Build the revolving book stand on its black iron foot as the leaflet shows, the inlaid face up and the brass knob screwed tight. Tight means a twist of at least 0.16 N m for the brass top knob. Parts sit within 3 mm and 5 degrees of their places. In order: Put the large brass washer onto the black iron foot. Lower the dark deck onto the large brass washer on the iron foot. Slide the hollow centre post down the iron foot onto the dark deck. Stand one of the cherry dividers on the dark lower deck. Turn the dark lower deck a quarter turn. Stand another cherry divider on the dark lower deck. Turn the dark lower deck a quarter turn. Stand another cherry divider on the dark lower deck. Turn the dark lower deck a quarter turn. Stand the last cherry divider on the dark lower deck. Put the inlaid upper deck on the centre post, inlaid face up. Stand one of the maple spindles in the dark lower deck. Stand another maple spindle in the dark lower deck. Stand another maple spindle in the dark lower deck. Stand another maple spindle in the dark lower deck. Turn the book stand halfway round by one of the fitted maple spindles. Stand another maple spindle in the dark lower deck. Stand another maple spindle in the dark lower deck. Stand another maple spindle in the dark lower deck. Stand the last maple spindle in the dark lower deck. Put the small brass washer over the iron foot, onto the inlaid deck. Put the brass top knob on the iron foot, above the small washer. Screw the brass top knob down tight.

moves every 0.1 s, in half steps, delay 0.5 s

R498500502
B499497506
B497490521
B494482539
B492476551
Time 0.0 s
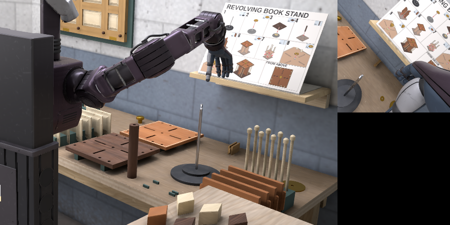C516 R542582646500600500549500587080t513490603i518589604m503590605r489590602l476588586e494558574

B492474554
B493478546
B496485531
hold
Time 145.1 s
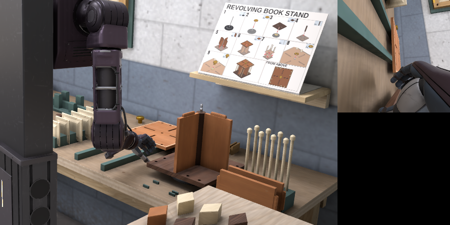C516 R492664673564575520497477597049t513509605i518570606m503571605r489571602l477573592e466613579

R547496429510504523500t498498500
R553498430510504523500
R562498436510504523500t498499500
R566498441510504523500
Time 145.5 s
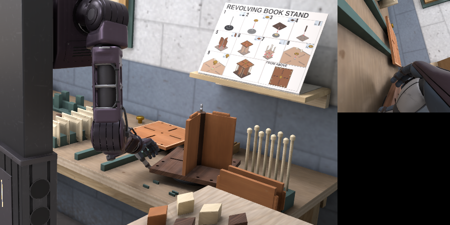C516 R496664659553581523503471596049t514509605i518570606m503571605r489571602l477573592e469608565

R574498447510504523500
R577498455510504523500
R582498462510504521500
R584498468510504521500
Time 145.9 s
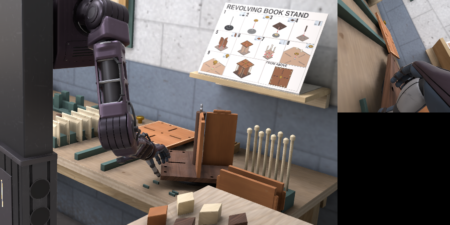C516 R505663645540587527511466593050t513507605i518570606m503571605r489571602l477573592e476601553

R579500476510504521500t499501500
R573498485509504519500
R558500492507502516500
R542500497505502512500t499502500
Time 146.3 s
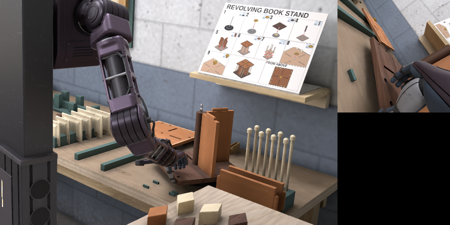C516 R520663635527591532519462590051t512507605i518570606m503571605r489571602l477573592e485595548

R524500500
R512498501
hold
R500500502500500500500t500503499
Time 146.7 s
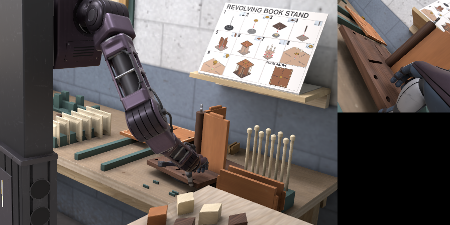C516 R534663632516591538527459587051t512507605i518570606m503571605r489571602l477573592e494592550

hold
hold
hold
R491480493
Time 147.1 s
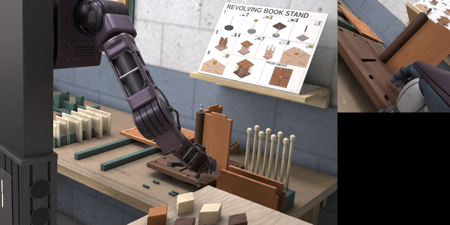C516 R537663631513591539528459587050t512507604i518570606m503571605r489571602l477573592e497592551

R487460481500500502500
R494438470501502508500t500501501
R512428467503504518500t500507501i500495500m500494500r500494500l500494500
R538422463504506528500t500512501i500489500m500488500r500488500l500488500
R559426458505506536500i500489500m500488500l500489500e559414480
R577434455501508540500t501504499i499497499m500499499r500494500l500495500e562416496
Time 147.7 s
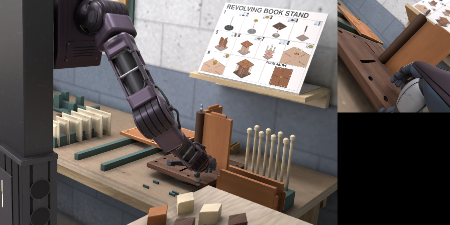C516 R536659630513591539529459587048t512509604i518570606m503571605r489571602l477573592e497589548

R583446450495510540500t501514496i499492498m500496498r500497500l500497500
R584460446489512537500t501505499i500496500m500498500
R580474446484514535500t501514496i500491498m500494499
R574494447480518531500t502519493i500488497m500493499
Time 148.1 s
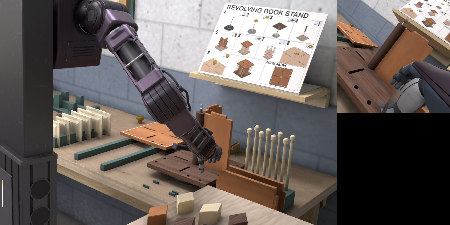C516 R541645622499591541538463585029t512519605i518561606m503561606r489561602l477562592e506573541

R565514451478518528500t499493502i500503501m500500501
R548530463479516521500t499486504
R530534476483512515500m500504501
R515524489
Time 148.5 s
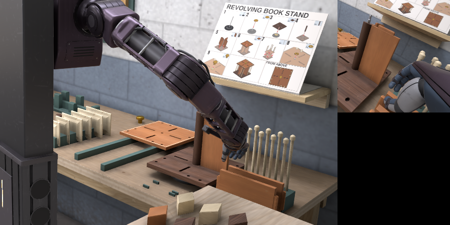C516 R557637612479591536552479583015t513528603i518555605m503557605r489558602l477560592e516561544

hold
hold
hold
hold
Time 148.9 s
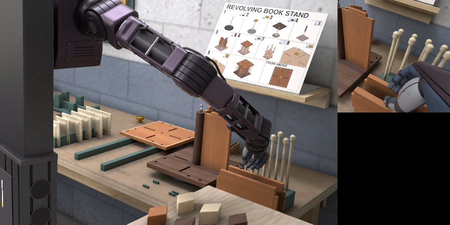C516 R567641603467590528562499578021t513523604i518557606m503557605r489558602l477560592e520563550

R496516498
R494532496500502500500
R492542497
R494542498
R498540500500500498500
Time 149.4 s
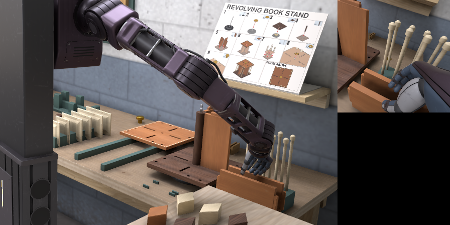C516 R568643603467591526563500578024t513521604i518558606m503558605r489558602l477560592e520564551

R498536502
R498522502
hold
R498500500
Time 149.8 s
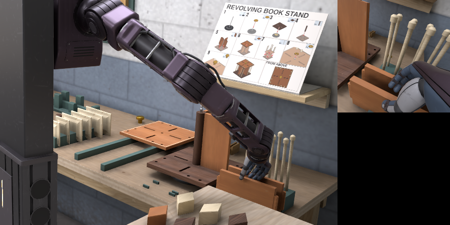C516 R567649602467591527564500577024t513521604i518558606m503558605r489558602l477560592e520569554

Rt500506500i500494500m500495500r500495500l500495500
hold
Ri500493500r500495500l500495500
Rt500504500i500493500m500495500r500494500l500495500
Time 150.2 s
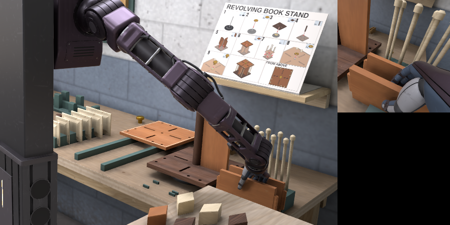C516 R567655602468591527564500577024t513521604i518558606m503558605r489558602l477560592e519574557

Rt500504500i500493499m500495500r500495500l500495500
Rt500504500i500498499m500495500r500494500l500495500
R498500502t500500499i500500499m500495500r500494500l500495500
Rt500508497i500495498m500499499r500498499l500494500
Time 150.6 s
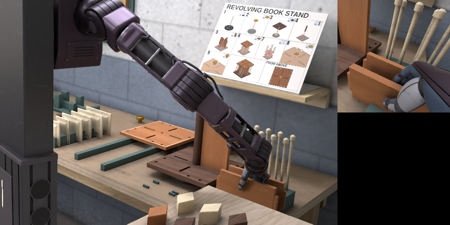C516 R567655602468591527564500577013t513526604i518552606m503553605r489553602l477555592e519574557

Rt502520493i499488497m500497498r501496498
Rt504531487i499484494m500495497r501495498l500498499
Rt504532485i499484493m500494497r501496498l501497499
Ri498483492m501493497
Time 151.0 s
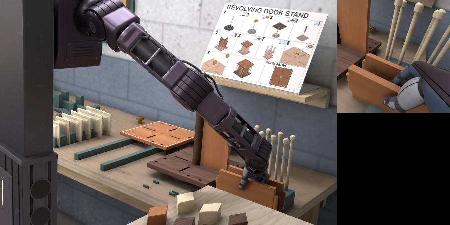C516 R567655602468591527564500577010t513526605i518549605m503549606r489548603l477549592e519574557

Ri497483492r501495498
Rr500496499
Rr500497499
hold
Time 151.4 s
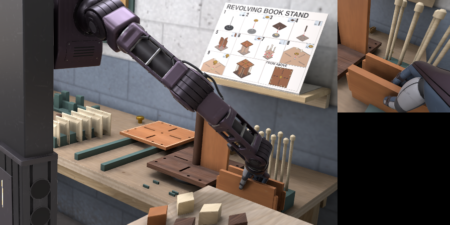C516 R567655602468591527563500577006t513528605i519547606m503548605r489548603l477547592e519574557

R498488500r501495498
R500466500
R498442500
R496428500502500496500
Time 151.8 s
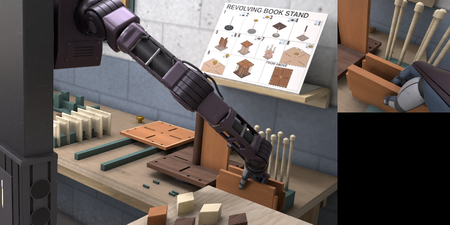C516 R567655602468591527563500577006t513528605i517547605m504547605r489547603l477546592e519574557

R488434499505496488500
R478452500510492477500i499481491r500497499l500499500
R468470500514488467500
R464478503515486463500
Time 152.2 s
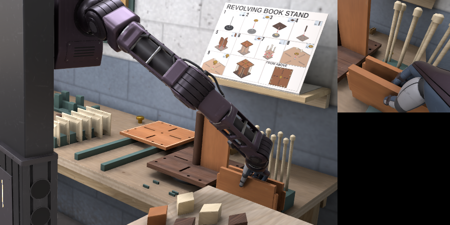C516 R567650602468591527563500577006t513528605i517547606m504547605r490547602l477546592e520569554

R462480507513486461500
R459482509511486461500
R455484511509486461500
R453486513509484461500
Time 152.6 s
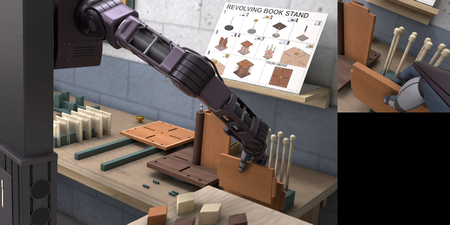C516 R564640602479593531559487580006t514529604i519548606m504547605r489546602l477545592e517561544

R453486515507484461500e444528468
R451486517505484460500t501531485i496480490m500495497l501498499e440534470
R451484517503486460500
R449484522503486460500
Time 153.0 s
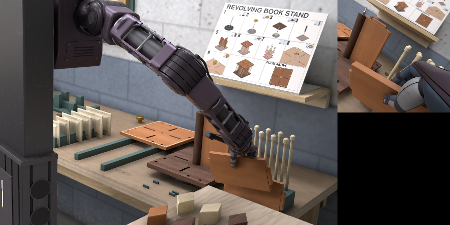C516 R557637604500593537545467583006t514528604i520547606m504547605r489546602l477545592e510559537

R452486523501484460500
R452488525499484460500
R450488528499482462500
R450488530499482462500
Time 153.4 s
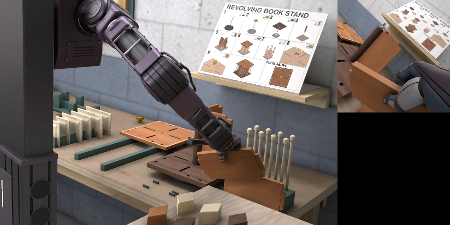C516 R548634607521589542525454585006t514529605i519547606m504547605r489546602l478544592e499565531

R450490532497480462500
R452490531495480462500
R454490533495480464500
R456492533494480464500t500530485i497479490m500495498l501500500
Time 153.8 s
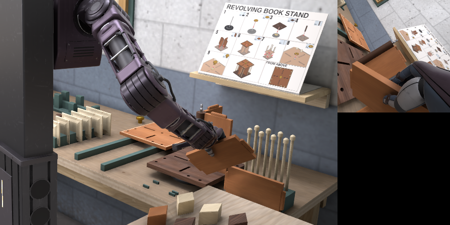C516 R539631611539580545503450587006t514529605i519547606m504547604r489546602l478544592e488571529

R458494535494478464500
R460494537494476464500
R463494539492476465500
R467496538492476467500
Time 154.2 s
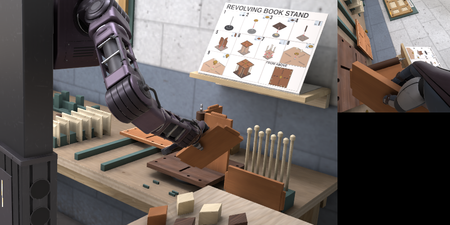C516 R531629617552570549479455587006t514529605i519548606m504547604r489546602l478544592e481575529

R472498536492476467500
R475500538492474467500
R479504540492474467500
R483506539492474468500
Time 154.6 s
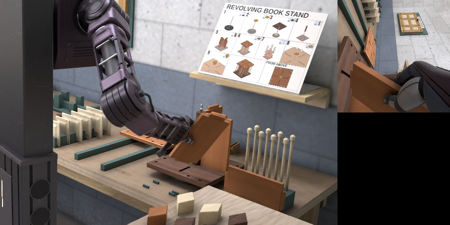C516 R523627624560559554457467584006t514529604i518548606m504547605r489546602l478545592e480578530

R487510539492474468500
R489514541492472468500
R495520542492474470500
R501528542492478474500t500529486i498478489l499500500
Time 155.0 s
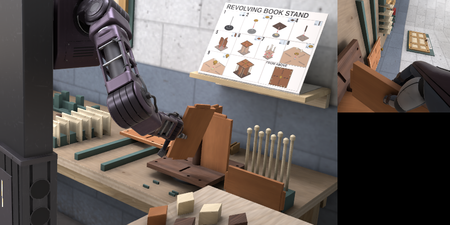C516 R518627632563548562437484576006t514529604i518548606m504547605r489546602l478545592e485579532

R506536536495484482500
R510542527497490490500
R507534518
R505518510l500498499
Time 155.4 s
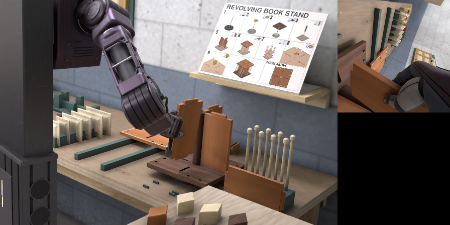C516 R516630640560538570423502564006t514529604i518548606m504547605r489546602l478545592e493581538

hold
hold
hold
hold
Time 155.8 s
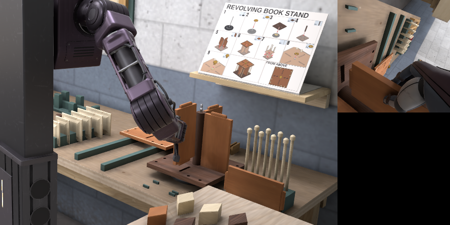C516 R518637645558535574419510558006t514529604i519548606m504547605r489546602l477545592e495587544

R502506506496502502500
R507512510494502504500
Rt499529486i497478488m500495498l501499500
hold
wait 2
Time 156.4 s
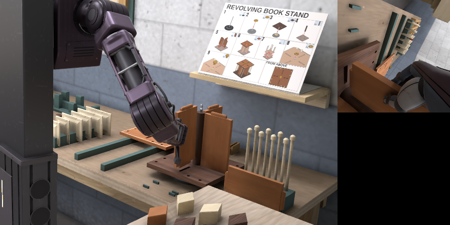C516 R518638646558535574419510558006t514529604i519548606m504547605r489546602l477545591e496587545

hold
R498500502502502502500
R498502504502502504500
hold
